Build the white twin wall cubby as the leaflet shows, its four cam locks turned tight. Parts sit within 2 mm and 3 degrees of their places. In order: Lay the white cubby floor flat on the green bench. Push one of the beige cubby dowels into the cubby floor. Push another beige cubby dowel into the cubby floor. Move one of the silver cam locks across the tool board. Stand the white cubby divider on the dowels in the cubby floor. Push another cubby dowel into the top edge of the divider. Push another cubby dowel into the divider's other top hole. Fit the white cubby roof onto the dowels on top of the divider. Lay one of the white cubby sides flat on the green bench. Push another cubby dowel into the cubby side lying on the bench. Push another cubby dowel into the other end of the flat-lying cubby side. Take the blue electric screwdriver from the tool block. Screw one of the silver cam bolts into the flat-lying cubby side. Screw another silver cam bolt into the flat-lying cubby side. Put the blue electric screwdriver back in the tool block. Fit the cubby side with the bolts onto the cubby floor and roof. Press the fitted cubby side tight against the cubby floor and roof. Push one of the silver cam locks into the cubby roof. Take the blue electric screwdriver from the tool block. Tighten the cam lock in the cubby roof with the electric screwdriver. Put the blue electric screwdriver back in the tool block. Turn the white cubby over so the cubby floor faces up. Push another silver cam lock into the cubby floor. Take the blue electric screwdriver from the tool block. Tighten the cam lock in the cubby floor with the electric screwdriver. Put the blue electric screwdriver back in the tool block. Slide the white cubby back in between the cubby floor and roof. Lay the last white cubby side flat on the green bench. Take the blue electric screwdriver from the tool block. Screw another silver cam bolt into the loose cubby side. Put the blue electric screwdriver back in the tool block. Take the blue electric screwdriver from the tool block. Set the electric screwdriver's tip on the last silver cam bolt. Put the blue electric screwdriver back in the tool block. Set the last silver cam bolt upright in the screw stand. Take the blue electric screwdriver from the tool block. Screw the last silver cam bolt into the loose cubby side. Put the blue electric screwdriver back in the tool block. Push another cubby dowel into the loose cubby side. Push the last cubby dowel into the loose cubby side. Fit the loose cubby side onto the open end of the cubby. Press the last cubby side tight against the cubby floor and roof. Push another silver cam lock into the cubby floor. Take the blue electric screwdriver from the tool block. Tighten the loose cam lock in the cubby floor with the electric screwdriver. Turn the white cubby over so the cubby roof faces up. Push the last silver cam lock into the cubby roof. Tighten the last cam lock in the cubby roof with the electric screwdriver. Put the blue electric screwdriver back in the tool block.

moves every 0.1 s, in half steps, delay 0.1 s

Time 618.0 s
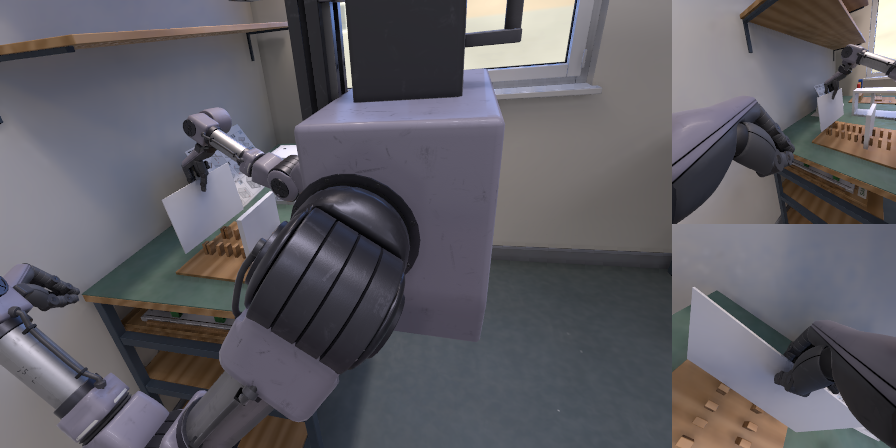C528 R382598517502600500405502532000t515542624i521554625m505553625r488543555l472540551e462578463 L371589379522575562557542429000t514461623i521452625m505450624r489449622l463412609e437611316

hold
Li500497500
Li500497500
Li500497500
R500498500 Li500498500
R509468493506498507500 Li500498500
R521426485517496516500
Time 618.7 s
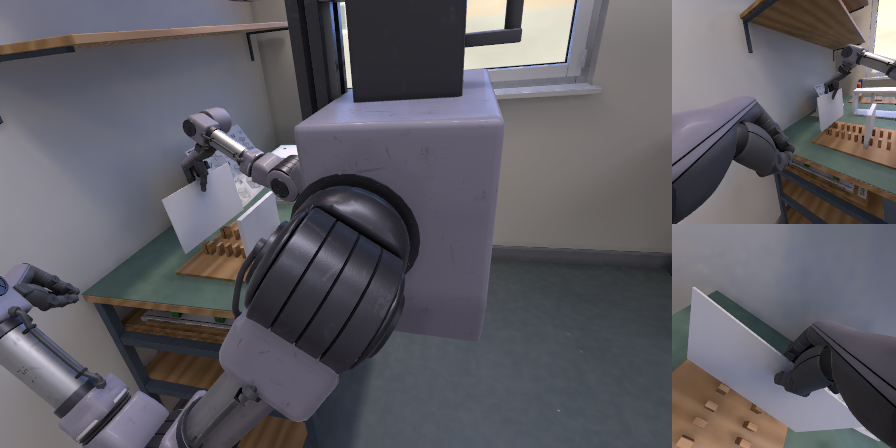C528 R382597517501600500405501532000t515542624i521554625m505553625r488543555l472540551e463579463 L371589379522575562557542429000t514461623i520452625m505450624r489449622l463412609e437611316

R531400478522496520500 Li500497500
R531394476523496523500 Li500497500
R529396477523494523500 Li500497500
R531392478523494523500 Li500498500
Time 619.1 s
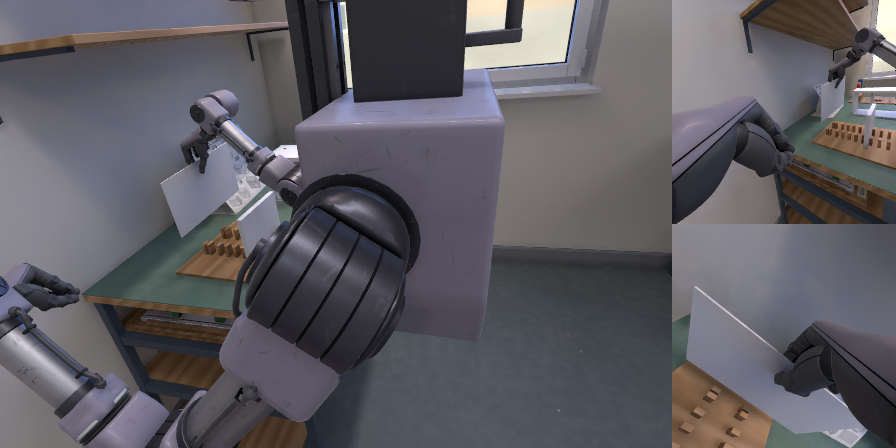C528 R388576513485598516406481528000t515542624i521554625m505553625r488543555l472540551e468585465 L371589379522575562557542429000t514461623i520452625m505450624r489449622l463412609e437611316

R531394478523494523500 Li500498500
R529394477523496523500
R529396477523496523500 Li500497500
R529398477523494523500 Li500497500
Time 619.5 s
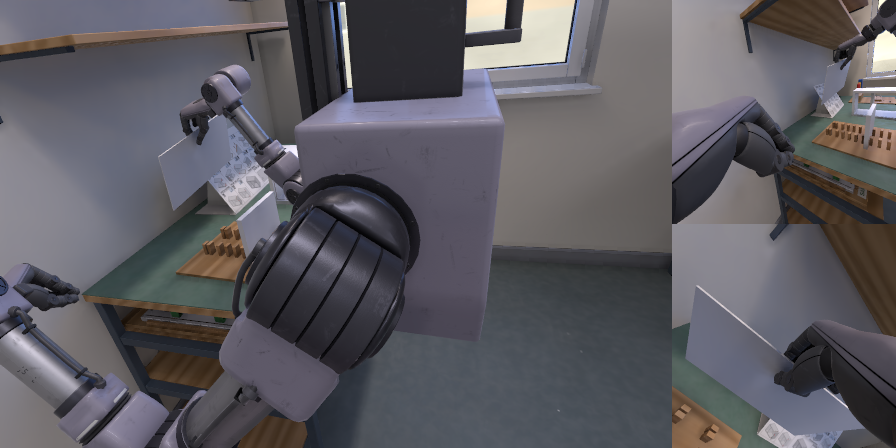C528 R394553509468589532410461519000t515542624i521554625m505553625r488543555l472540551e470585467 L371589379522575562557542429000t514461623i520452625m505450624r489449622l463412609e437611316

R521430485515496517500 Li500497500
R509466493508498508500 Li500498500
Li500498500
hold
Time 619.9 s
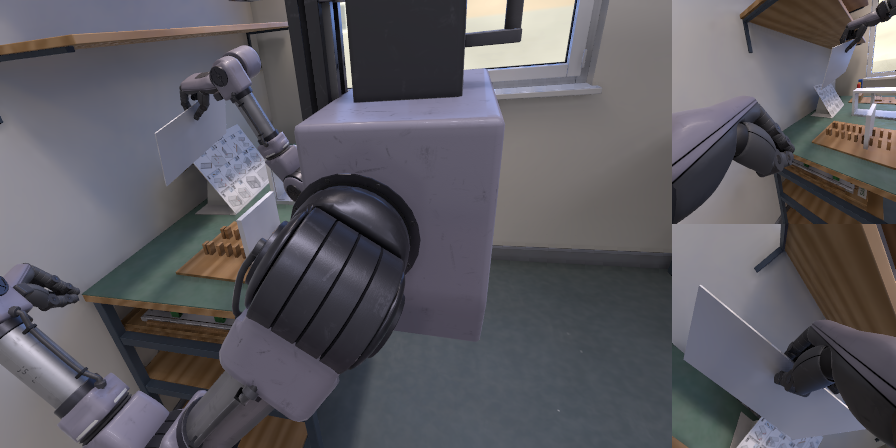C528 R397541507459582539414451513000t515542624i521554625m505553625r488543555l472540551e470583468 L371589379522575562557542429000t514461623i520452625m505450624r489449622l463412609e437611316

Li500497500
Li500497500
Li500497500
R500502500 Li500498500
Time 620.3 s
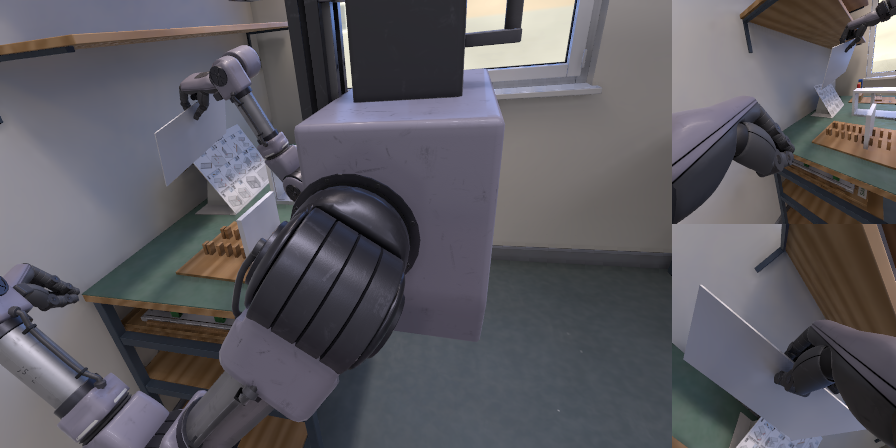C528 R397541507459582539414451513000t515542624i521554625m505553625r488543555l472540551e470583468 L371589379522575562557542429000t514461623i521452625m505450624r489449622l463412609e437611316

Rt506535480i498478490l500501500 Li500498500
hold
Li500497500
Li500497500
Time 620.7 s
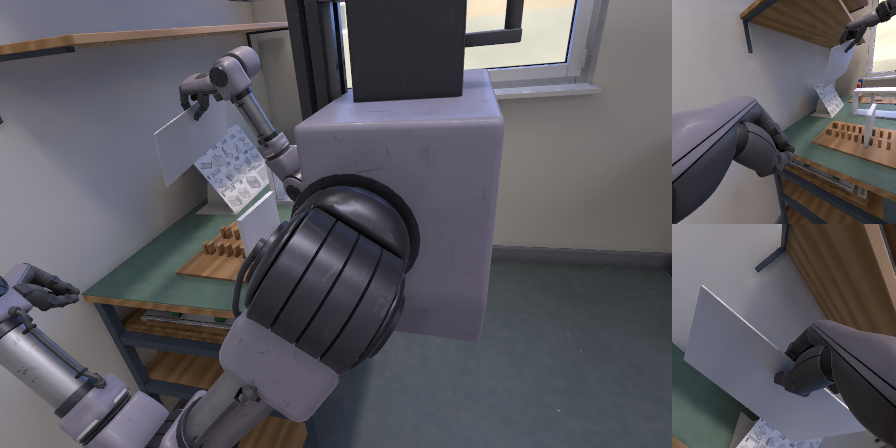C528 R397541507459582539414451513000t516542624i521554626m505552625r488543555l472540551e470584468 L371589379522575562557542429000t514461623i520452625m505450624r489449622l463412609e437611316

Li500497500 B500500498
Li500498500 B500499490
Li500498500 B501497476
R501498503 B501495461
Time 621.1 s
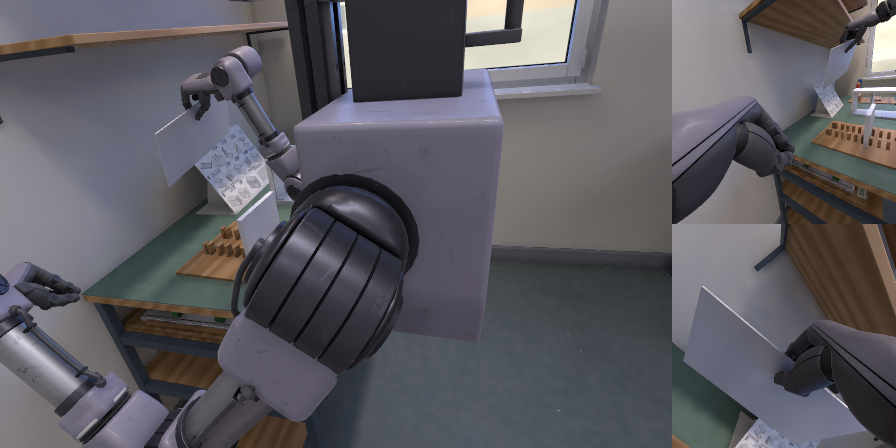C528 R400541509460583540414451515000t516542624i521554626m505552625r488543555l472541551e474584470 L371589381524575562556542428000t514461623i520452625m505450624r489449622l463412609e436611319

Li500497500 B501494448
R501498503 Li500497500 B501493438
Li500497500 B502492429
Li500497500 B502492427
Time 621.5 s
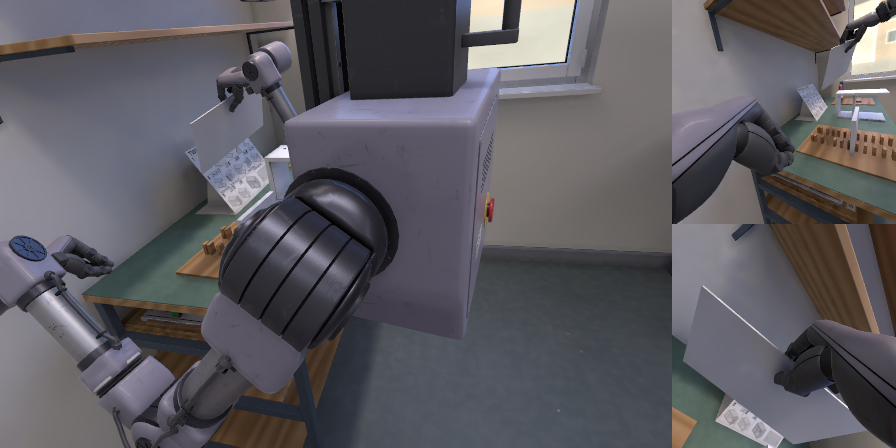C528 R427541529467582546417451528000t516542624i521554626m505552625r488543555l472541551e495584479 L378589408533575557543542420000t514461623i520452625m505450624r489449622l463412609e430610337

Li500498500 B502492428
Ri498478488 Li500498500 B501492432
B501493437
B501494447
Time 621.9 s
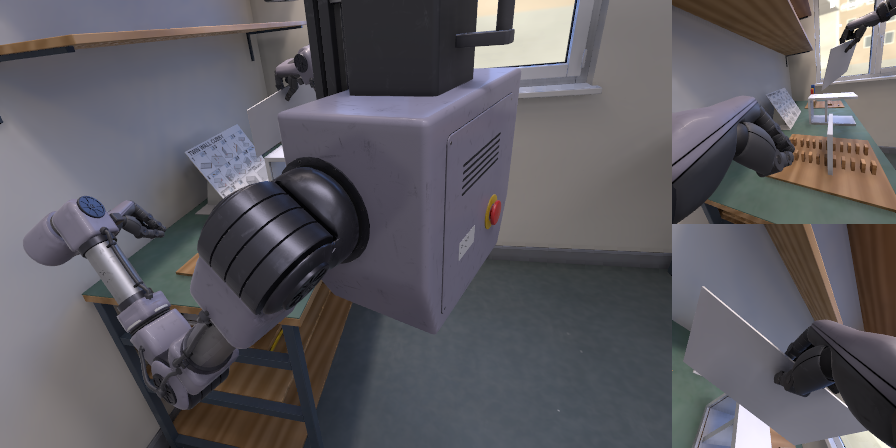C528 R465541548477582552425451545000t516542624i521554626m505552625r488543555l472541551e521584484 L392589440545575549525541413000t514461623i520452625m505450624r489449622l463412609e429610359

B501496460
Li500497500 B501497475
Li500497500 B500499489
Li500497500
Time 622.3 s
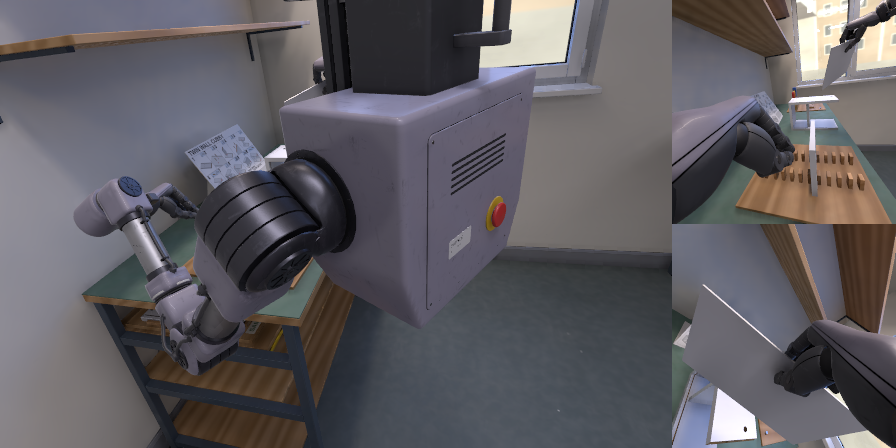C528 R486541555483582554430451553000t516542624i521554625m505552625r488543555l472541551e532584485 L402589455550575544516542410000t514461623i520452625m505450624r489449622l463412609e429610367

Li500498500
Li500498500
hold
hold
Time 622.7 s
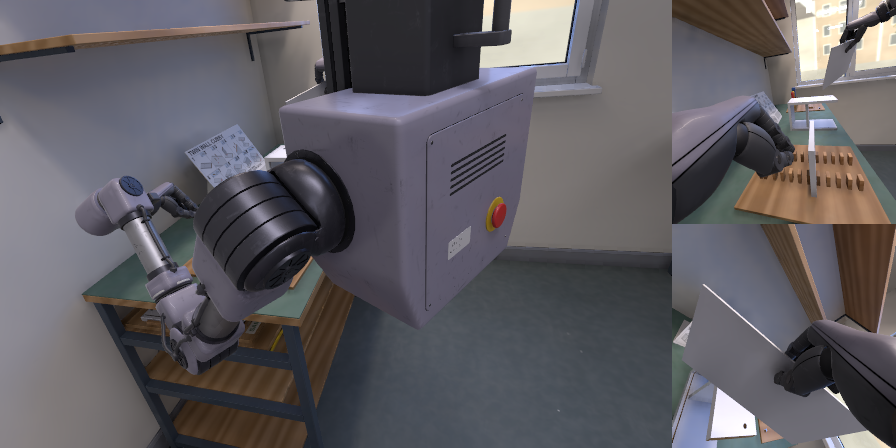C528 R486541554483582554430451553000t516542624i521554625m505552625r488543555l472541551e531584485 L401589454550575544516542411000t514461623i520452625m505450624r489449622l463412609e429611367

Li500497500
Li500497500
Li500497500
Li500497500
R504504502500502500500 Li500498500
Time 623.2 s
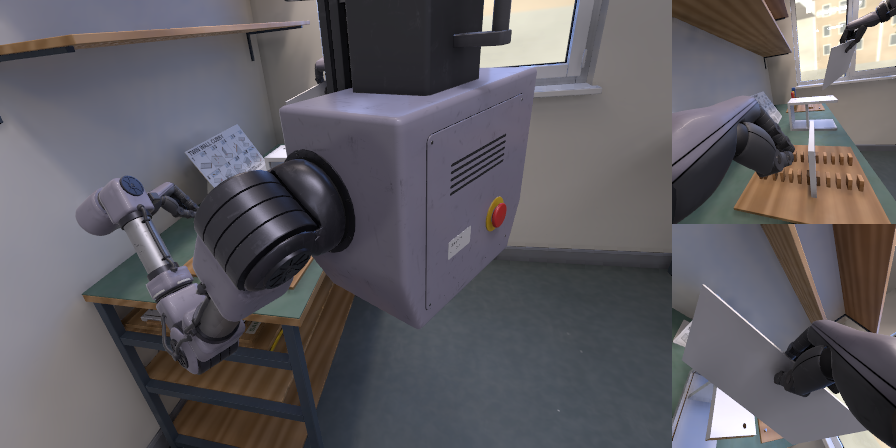C528 R486541554483582554430451553000t516542624i521554625m505552625r488543555l472541551e531584485 L401589454550575544516542411000t514461623i521452625m505450624r489449622l463412609e429611367

R523530503492514503500 Li500498500
R544558508487526505500
R556574510484532507500
R557572508482532508500
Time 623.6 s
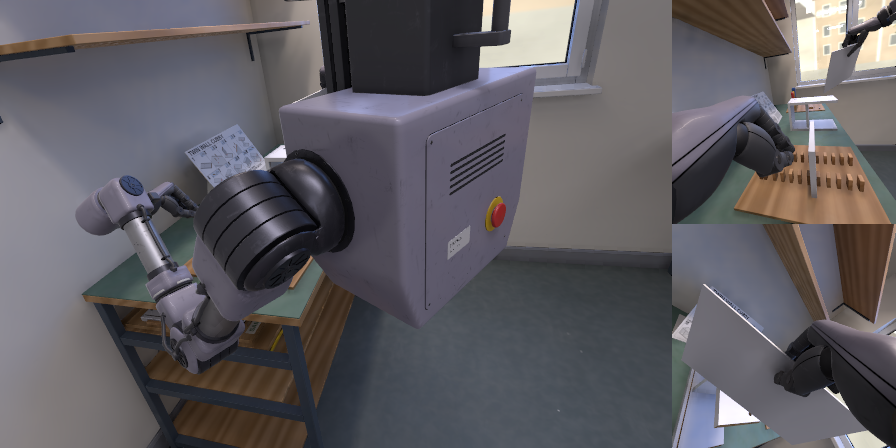C528 R492550555488586550439453564000t516542624i521554625m505552625r488543555l472541551e539590483 L401589454550575544516542411000t514461623i520452625m505450624r489449622l463412609e429611367

R554572510482532508500 Li500497500
R556572510482532506500 Li500497500
R554574510482532506500t505535481 Li500497500
R556574510482532506500 Li500498500
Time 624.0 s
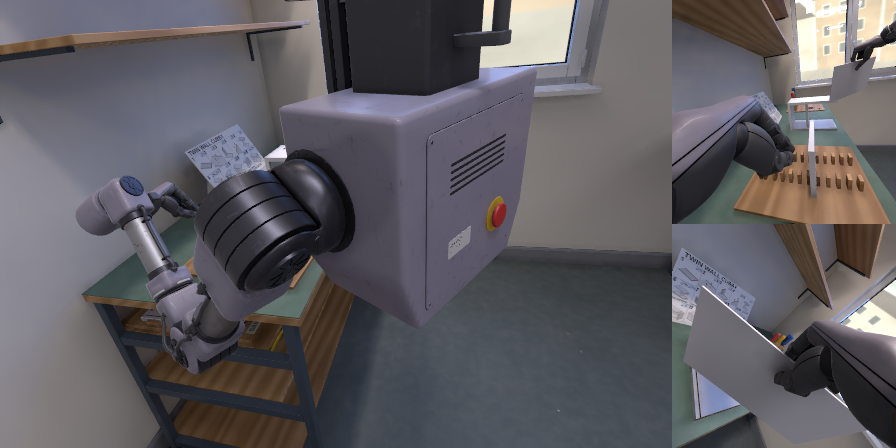C528 R505566557494591540459461582000t516542624i521554625m505552625r488543555l472541551e552596480 L401589454550575544516542411000t514461623i521452625m505450624r489449622l463412609e429611367

R556572510484532507500 Li500498500
R558574511482532506500
R556572510482532506500 Li500497500
R556572510482532508500 Li500497500
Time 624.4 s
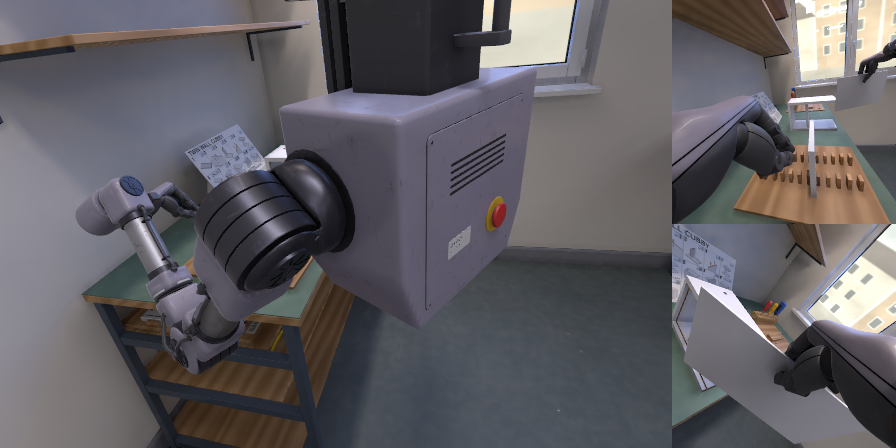C528 R517582559498596529482471594000t515542624i521554625m505552625r488543555l472541551e564599477 L401589454550575544516542411000t514461623i520452625m505450624r489449622l463412609e429611367

R556572510484532508500 Li500497500
R558576511482534506500 Li500498500
R556574510482532506500 Li500498500
R554572511482530506500
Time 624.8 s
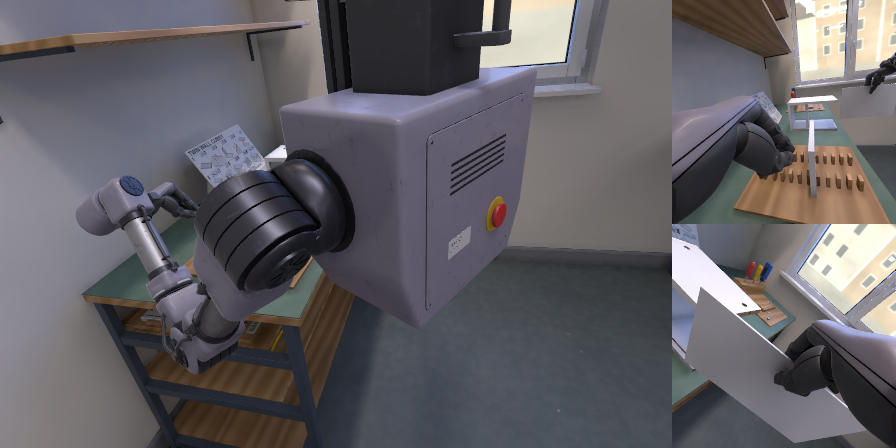C528 R529598561498599517507483598000t515542624i521554625m505552625r488543555l472541551e573600474 L401589454550575544516542411000t514461623i520452625m505450624r489449622l463412609e429611367

R537562511487524505500 Li500497500
R511546509492518503500 Li500497500
R487530510 Li500497500
R476520510498502499500 Li500498500
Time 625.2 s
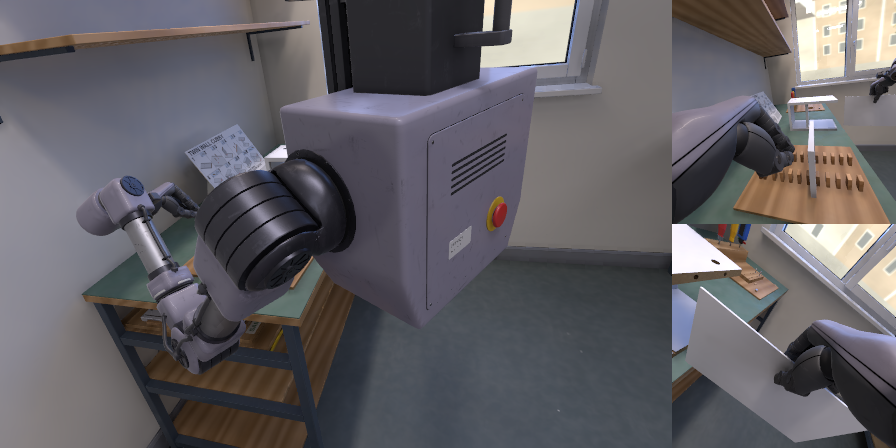C528 R535611563497600509523492597000t515542624i521554625m505552625r488543555l472541551e571601473 L402589454550575544516542411000t514461623i520452625m505450624r489449622l463412609e429611367

R480512507 Li500498500
R488506504500500500500
R495502502 Li500497500
Li500497500
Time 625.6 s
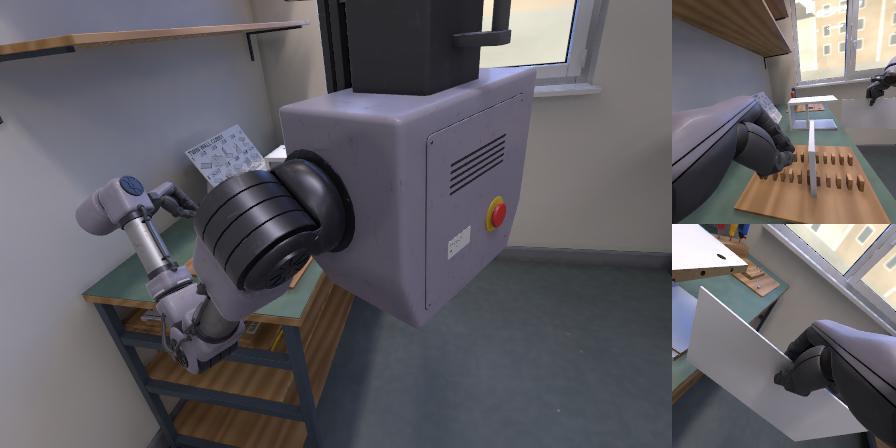C528 R531613564497600508523493597000t515542624i521554625m505552625r488543555l472541551e566603473 L401589454550575544516542411000t514461623i520452625m505450624r489449622l463412609e429611367

Li500497500
Li500498500
Li500498500
hold
Li500497500
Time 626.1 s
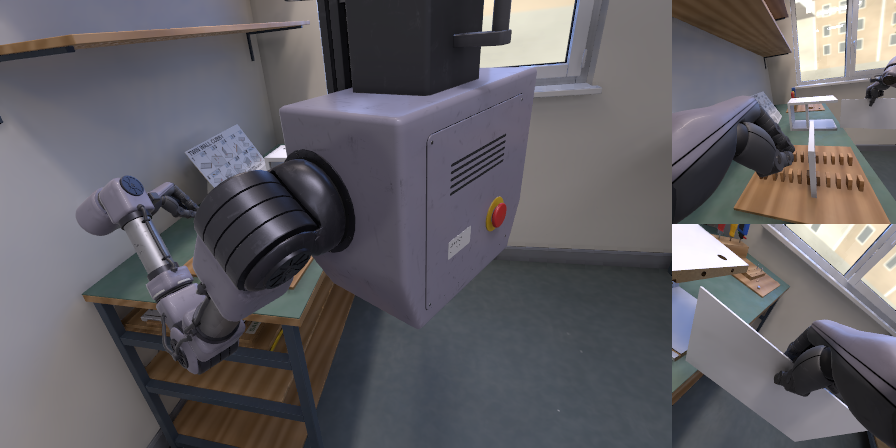C528 R531613564497600508523493597000t515542624i521554625m505552625r488543555l472541551e566603473 L401589454550575544516542411000t514461623i520452625m505450624r489449622l463412609e429611367

Li500497500
Li500497500
R491498501504498500500 Li500498500
R480498501509496499500 Li500498500
R476500501510494498500
R478502502510494498500 Li500497500
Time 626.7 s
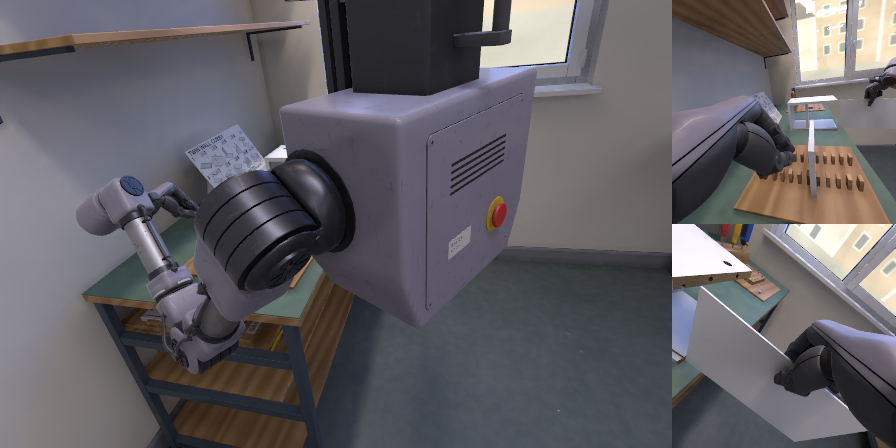C528 R528613564497599513521488597000t515542624i521554625m505552625r488543555l472541551e564605471 L401589454550575544516542411000t514461623i520452625m505450624r489449622l463412609e429611367

R486502503 Li500497500
R496504500 Li500497500
R500504500 Li500498500
R500504500 Li500498500
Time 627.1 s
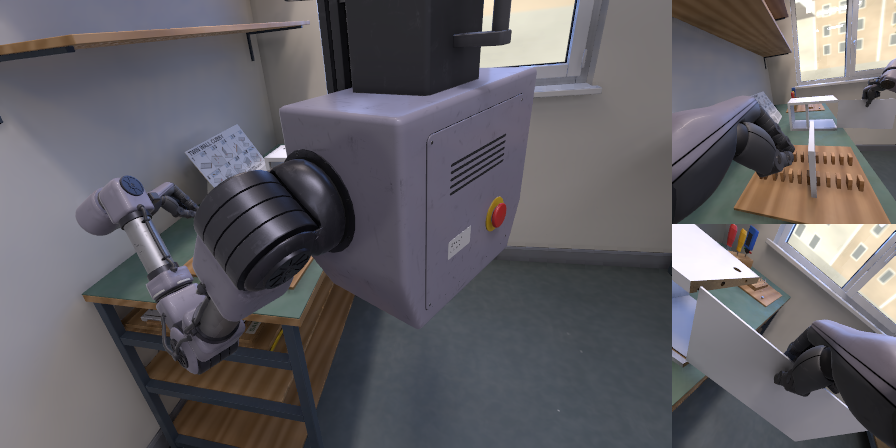C528 R526614564498599516519485597000t515542624i521554625m505552625r488543555l472541551e562606470 L401589454550575544516542411000t514461623i520452625m505450624r489449622l463412609e429611367

R499502502
R501502503 Li500497500
R501500503 Li500497500
R503500503 Li500497500
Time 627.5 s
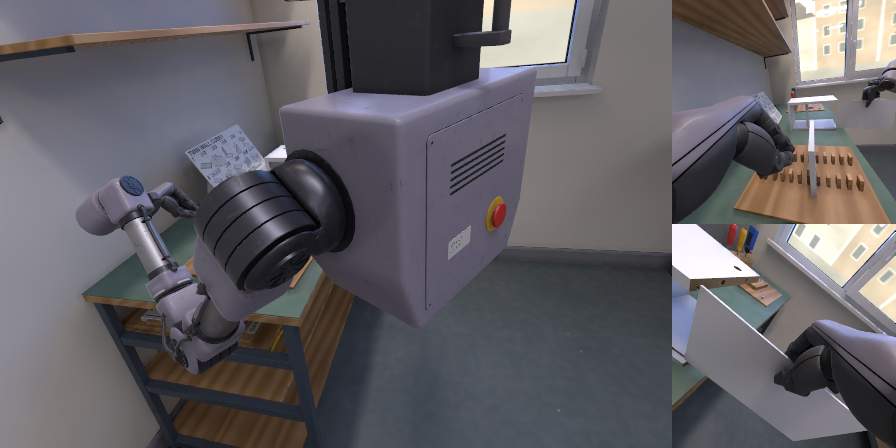C528 R526615565497599516519485597000t515542624i521554625m505552625r488543555l472541551e562606470 L401589454550575544516542411000t514461623i520452625m505450624r489449622l463412609e429611367

Li500498500
R501500503 Li500498500
R501500503
R501500503 Li500497500
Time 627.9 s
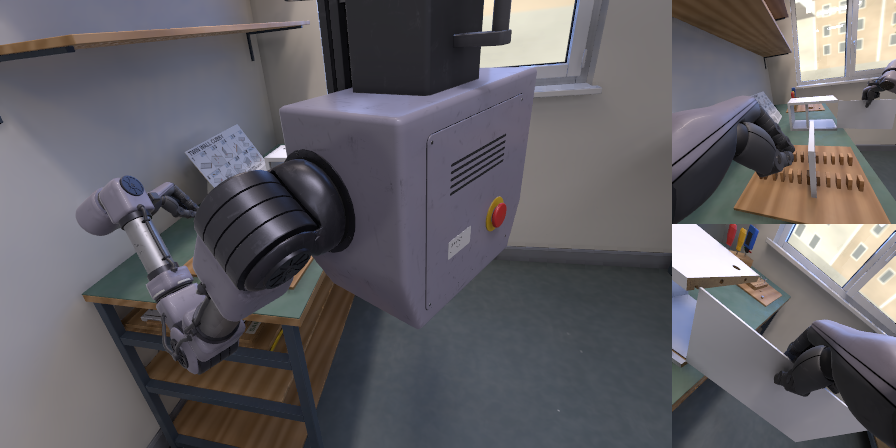C528 R527615565498599516519485597000t515542624i521554625m505552625r488543555l472541551e562606470 L401589454550575544516542411000t514461623i520452625m505450624r489449622l463412609e429611367

R499502502 Li500497500
R498502499 Li500497500
R499502497 Li500498500
R499502497 Li500498500
